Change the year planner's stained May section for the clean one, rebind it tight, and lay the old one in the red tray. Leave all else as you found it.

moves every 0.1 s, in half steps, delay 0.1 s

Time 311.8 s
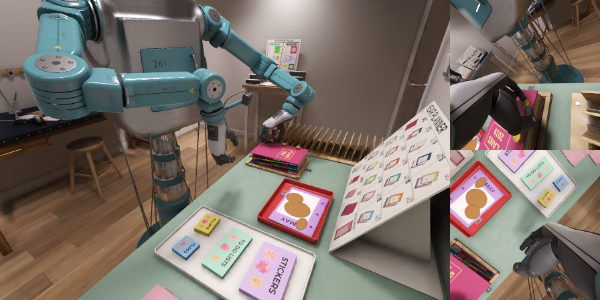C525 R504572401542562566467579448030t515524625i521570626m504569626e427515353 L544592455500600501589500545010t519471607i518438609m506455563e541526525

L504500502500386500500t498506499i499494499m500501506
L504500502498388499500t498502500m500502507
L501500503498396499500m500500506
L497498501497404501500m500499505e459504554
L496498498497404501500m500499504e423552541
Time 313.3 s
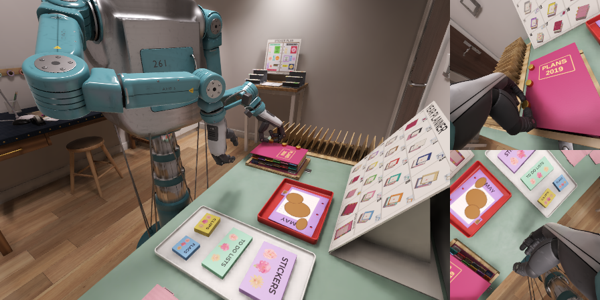C525 R504572401542562566467579448030t515524625i521570626m504569626e427515353 L544592456500600499400500493009t517472606i518440608m506456574e486557521

Lt501494498i501504497m500500498
Lt501491497i501507495m500500497
Lt501492497m500500497
L498500499500508500500t501492498i502509496m500500497
L500500500500546500500m500500497
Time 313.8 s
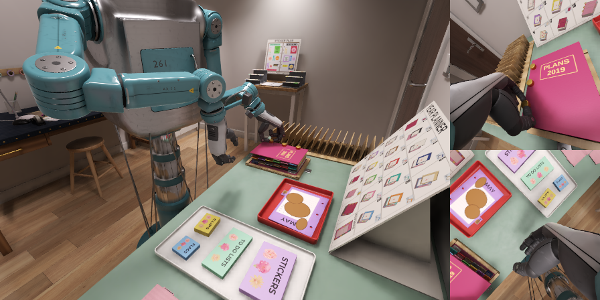C525 R504572401542562566467579448030t515524625i521570626m504569626e427515353 L544592457500600500400500493005t518468606i518440607m506456570e486557519

L503502499500588500500m500500497e562462602
L503502499500610500500i501510495m500500497
L501502498500614500500t500493496m500500497
L499502497500616500500
L499502497499614502500m500500497
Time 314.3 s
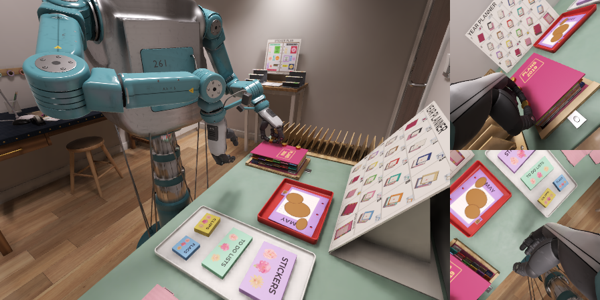C525 R504572402542562566467579448030t515524625i521570626m504569626e427515353 L544592456501600500435500576005t518468606i518440608m506456566e509541545

L499502497501608503500
L499502497501602503500
L501502498499596502500m500499499
L503502499499588502500
L503502499500590500500
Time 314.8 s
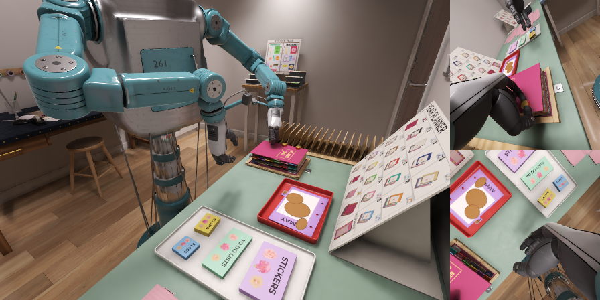C525 R504572401542562566467579448030t515524625i521570626m504569626e427515353 L544592456500600500521500598005t519468606i518440608m506455563e535520544

L501502498500600500500
L499502497500610500500
L499502497500614500500
L497502496500616500500
L497500496500616500500
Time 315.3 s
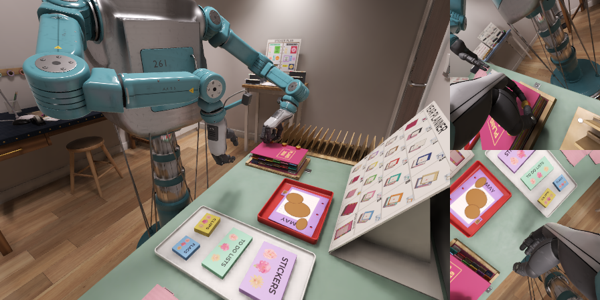C525 R504572401542562566467579448030t515524625i521570626m504569626e427515353 L544592456500600499593500538005t519468606i518440608m506455563e541526524

L497500496502604501500t499495498i501507497e523500409
L499500497503562499500t500499499i501502499
L499502497501508498500t500501500i500499500
L501502498500450500500t500502500i500499500
L501502498500408500500t500503500i500498499
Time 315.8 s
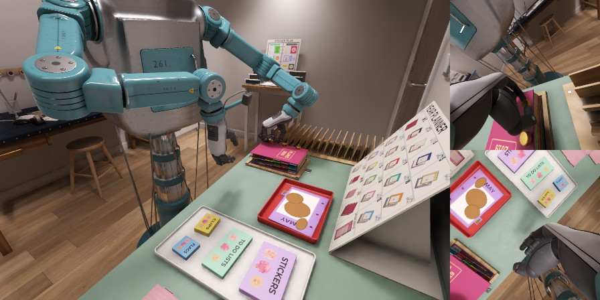C525 R504572401542562566467579448030t515524625i521570626m504569626e427515353 L544592455500600499600500506007t519469606i518439608m506455563e544526516

L502502501502390501500i499498500
L502500501500386500500t499506501i499493500m500501502
L504498502500386500500t498506500m500501506
L504500502500388500500t498503500m500502507
L502500501498396499500m500501507
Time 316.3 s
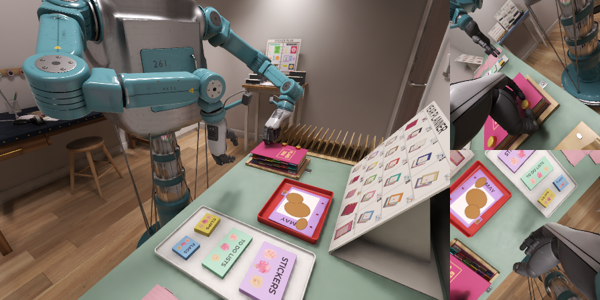C525 R504572401542562566467579448030t515524625i521570626m504569626e427515353 L544592456500600501547499588017t517476606i517432608m506457568e538521539

L498498499498402499500t500499500m500500505e461500555
L496498498497404501500t500499500m500499504e427548543
L497500501498400499500e399580528
L503500504499394497500t500495500i500505500
L505500504501388498500
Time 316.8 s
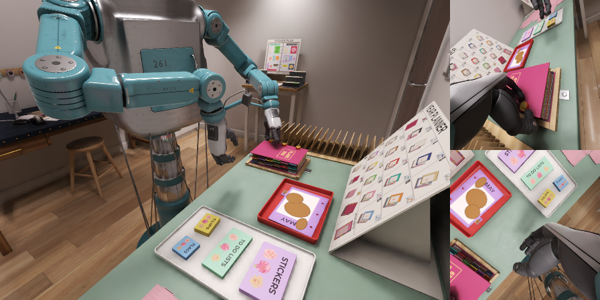C525 R504572401542562566467579448030t515524625i521570626m504569626e427515353 L543592456499600500460500592015t517474607i517433608m506456574e518533548

L505500504501384498500i500505500
L503500504502384496500t500498500i500505500
L500500504504384497500t500498500i500505500
L499500502503384499500i501505500e409560373
L497498501503410499500t500500499i500502499
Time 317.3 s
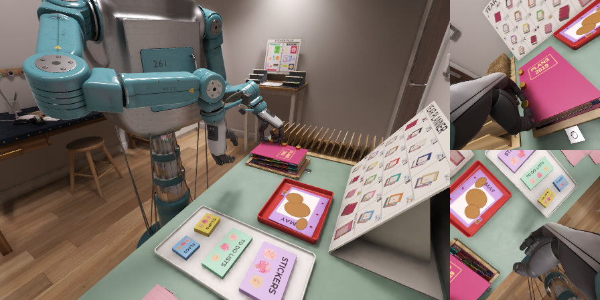C525 R504572401542562566467579448030t515524625i521570626m504569626e427515353 L544592457499600499401499511007t517470607i518440608m507456574e488556525

L496498498503454499500t501497498i501504497m500500498e481514447
L500500500503510499500t501493496i501507495m500500497
L502500501501568498500t501494497m500500497
L502500501501602498500t500494497i501507496m500500497
L503500499500614500500i502508496m500500497e604430617
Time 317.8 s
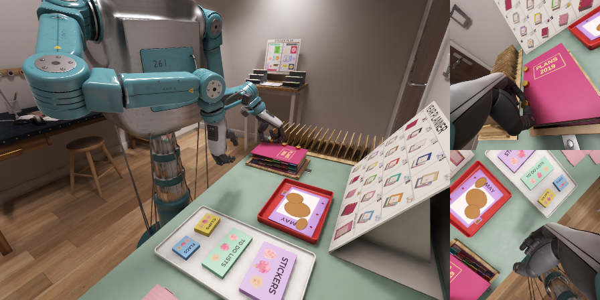C525 R504572401542562566467579448030t515524625i521570626m504569626e427515353 L544592456500600500406500533005t518468606i518440607m507456571e493553532

L501498498500616500500m500500497
L502500496500616500500m500500497
L500500496499610502500
L502498496499600502500m500500497
L501498498499594502500
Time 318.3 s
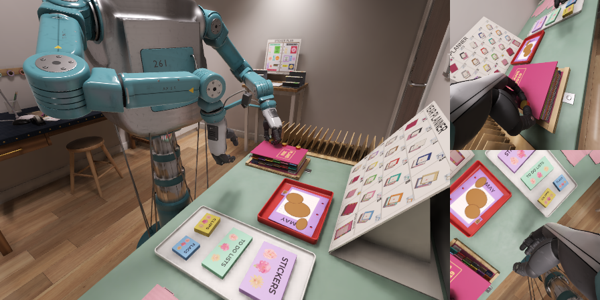C525 R504572402542562566467579448030t515524625i521570626m504569626e427515353 L544592456500600501477499597005t518467606i519440608m507456566e525527548

L503500499500590500500m500500497e566454473
L504500497500588500500
L502500496500592500500
L502498496499604502500m500499499
L500498496499612502500
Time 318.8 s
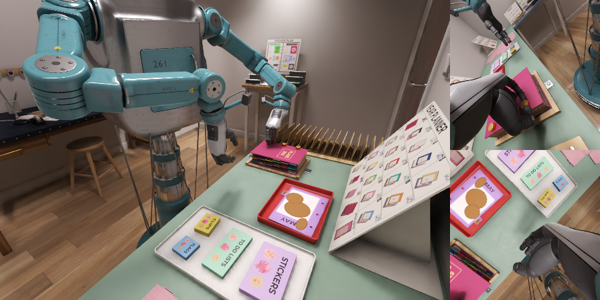C525 R504572401542562566467579448030t515524625i521570626m504569626e427515353 L544592456500600501558499581005t518467606i519440608m507456563e537524537

L498498495497616501500
L498498495498616499500
L497498496500616500500
L497498496502594501500t500497499i500505498e520498419
L500498496502548501500t500499500i500501500
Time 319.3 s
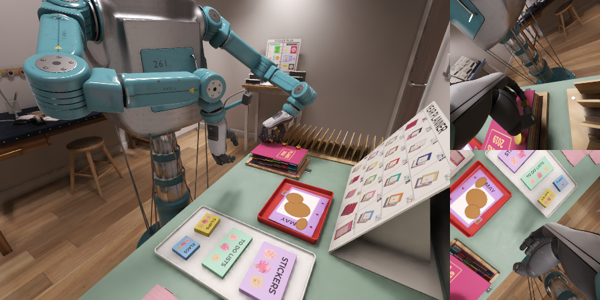C525 R504572401542562566467579448030t515524625i521570626m504569626e427515353 L544592456499600500600501497005t519467606i519440608m507455563e543527514

L500498496501492498500t500501500i500499500
L499500497501436498500t499502500i500498499
L501500498500400500500t499503500i500498499
L502500501500388500500t499503501i500497500
L502500501500388500500t499507501i499494500m500501504
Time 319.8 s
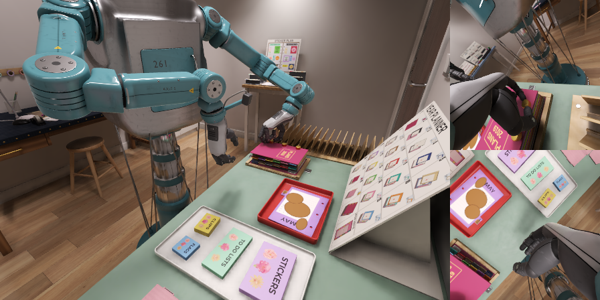C525 R504572401542562566467579448030t515524625i521570626m504569626e427515353 L544592455500600501586499550010t518471607i519437608m507455563e541526527

L504500502498386499500t499505500m500502507
L504500502498388499500t500502499m500502507
L499498502498396499500t500500499i499499500m500500506e470480563
L496498498497402501500m500499505e444520549
L498498499497400501500e410564535
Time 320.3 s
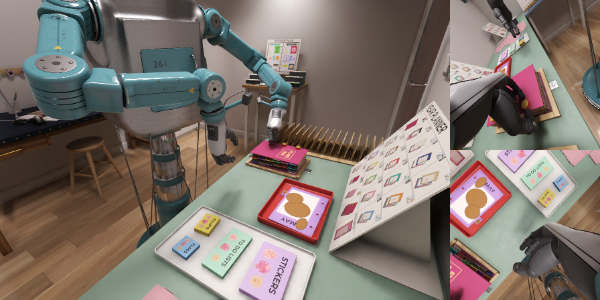C525 R504572401542562566467579448030t515524625i521570626m504569626e427515353 L544592456499600501507499600016t517475606i517432608m507457572e532523545

L501500503498396499500e386590517
L503500504499392497500
L505500504502388496500t500498500i500502500
L503500504504384497500t500495500i500505500
L501500503503384499500
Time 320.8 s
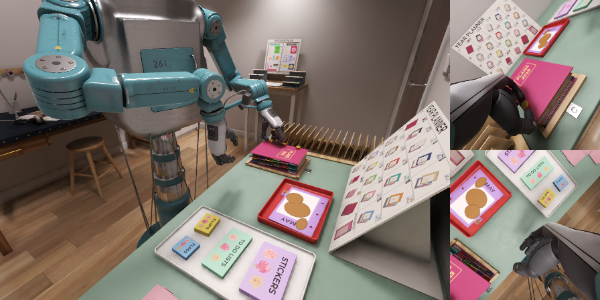C525 R504572401542562566467579448030t515524625i521570626m504569626e427515353 L544592456499600499428500569015t517474606i517433608m507456574e507543544

L499500502503384499500i500505500e393566379
L496502503503390499500t500498500i500505500e447542391
L496500500503428499500t500503500i501505500e489520433
L498498499503470499500i501505500
L498500499t500498499i500502498
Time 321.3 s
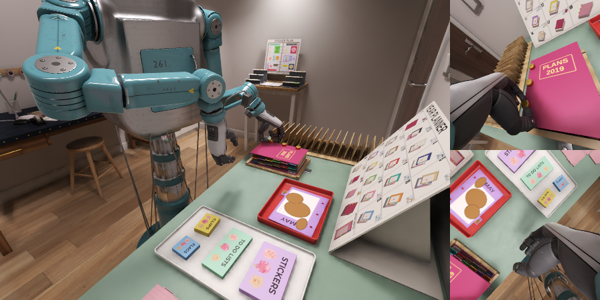C525 R504572401542562566467579448030t515524625i521570626m504569626e427515353 L544592457500600499400500491009t517472606i518440608m507456574e486557519

Lt501493498i501505496m500500497
Lt501490497i502508495
Lm500500497
L498500499500518500500t500492497i501509496m500500497
L501500498500560500500i501510496m500500497
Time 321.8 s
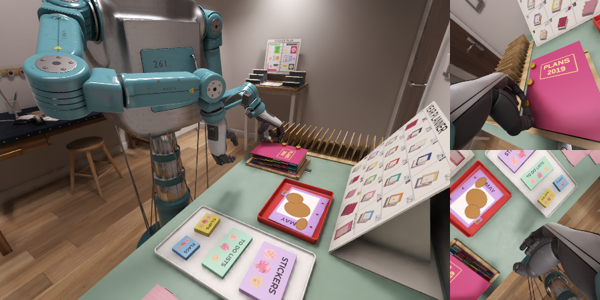C525 R504572401542562566467579448030t515524625i521570626m504569626e427515353 L544592457500600500400500496005t518468606i519440608m507456570e487557521

L501502498500598500500m500500497e572454611
L501502498500612500500t501493497i502510495m500500497
L499502497500614500500
L498502495499616502500m500500497
L498502495499612502500
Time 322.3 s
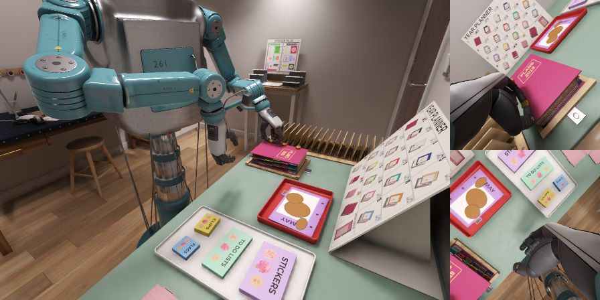C525 R504572402542562566467579448030t515524625i521570626m504569626e427515353 L544592456501600500432500574005t518468606i518440608m507456566e505544542

L499502497499602502500
L499502497499596502500m500499498
L501502498499590502500
L503502499500584500500
L501502498500588500500
